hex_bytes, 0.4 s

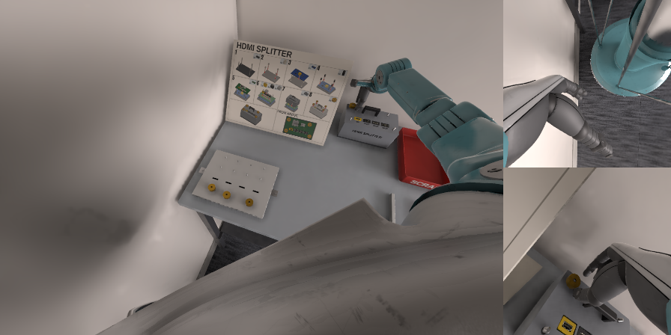R 413 528 633, -1 100 2, 34 -2 94, 17, tips 16 24 124, 15 70 126, 6 44 74. L -208 836 -229, 31 70 -64, 28 -71 -65, 96, tips 15 12 123, 21 -106 124, 4 -106 125. Base. Head -26 57. Camera 1480, 0 84 54, 100 0 0

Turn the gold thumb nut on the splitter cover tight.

919838800800800800D2A800800800800800800800800800800800800800800800000800800800800800800800800800800800800800800
